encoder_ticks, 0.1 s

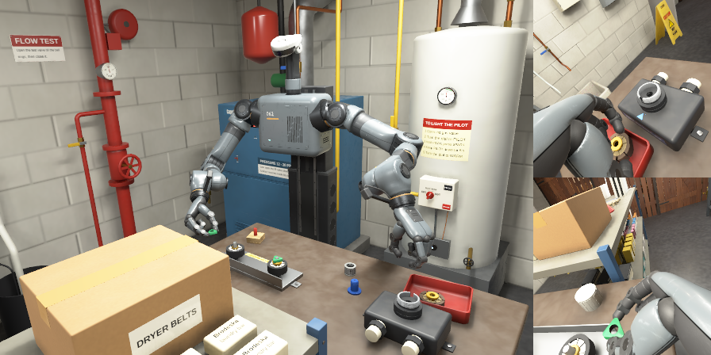R joints 26 27 -40 99 26 -45 89, 634 8 934, 9 80 -60, 95 -24 -18, 11, tips 17 26 123, 25 62 125, 6 45 63, -14 43 56. L joints 14 71 -16 85 41 -68 74, 576 608 957, 9 -10 -99, -49 -87 4, 21, tips 17 -20 108, 26 -72 109, 6 -44 75, -13 -41 67. Torso joints 698. Camera 1458 803 1443, -79 -54 -28, -55 83 -5
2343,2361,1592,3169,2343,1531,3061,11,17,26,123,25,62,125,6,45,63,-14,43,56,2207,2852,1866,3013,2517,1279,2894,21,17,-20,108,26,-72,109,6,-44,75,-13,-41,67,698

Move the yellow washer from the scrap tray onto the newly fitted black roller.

2343,2361,1592,3169,2344,1531,3061,0,18,33,122,24,56,123,6,45,64,-13,43,56,2245,2837,1833,2929,2480,1285,2887,21,17,-20,108,26,-72,109,6,-44,75,-13,-41,67,698
